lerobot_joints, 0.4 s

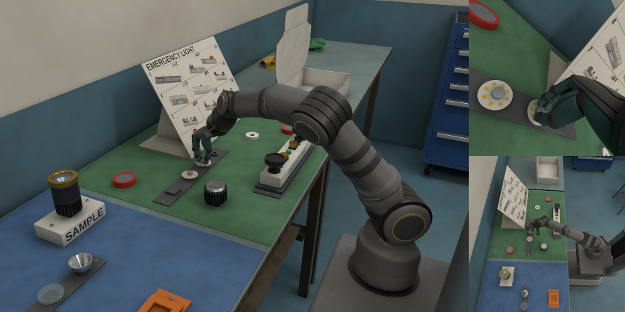R joints 149 -37 121 92 49 35 -25, 582 -122 807, 0 0 -100, 94 -34 0, 10, tips 13 25 104, 20 47 106, 5 49 105. Torso joints 352. Base. Camera 59 757 1357, 38 -80 -47, -90 -44 1
{"j1.pos": 149.4, "j2.pos": -36.7, "j3.pos": 120.7, "j4.pos": 92.3, "j5.pos": 48.8, "j6.pos": 35.3, "j7.pos": -25.0, "grip.pos": 13, "thumb_x.pos": 12.7, "thumb_y.pos": 24.9, "thumb_z.pos": 104.5, "index_x.pos": 20.0, "index_y.pos": 47.0, "index_z.pos": 105.6, "middle_x.pos": 5.3, "middle_y.pos": 48.5, "middle_z.pos": 105.2, "t1.pos": 352.4, "forward.pos": 0.0, "left.pos": 0.0, "turn_left.pos": 0.0}

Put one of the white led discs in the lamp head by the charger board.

{"j1.pos": 131.6, "j2.pos": -26.0, "j3.pos": 107.3, "j4.pos": 99.1, "j5.pos": 38.0, "j6.pos": 38.6, "j7.pos": -19.9, "grip.pos": 0, "thumb_x.pos": 13.0, "thumb_y.pos": 34.1, "thumb_z.pos": 102.5, "index_x.pos": 19.2, "index_y.pos": 43.3, "index_z.pos": 103.8, "middle_x.pos": 5.4, "middle_y.pos": 45.5, "middle_z.pos": 103.6, "t1.pos": 352.5, "forward.pos": 0.2, "left.pos": -0.1, "turn_left.pos": 0.0}
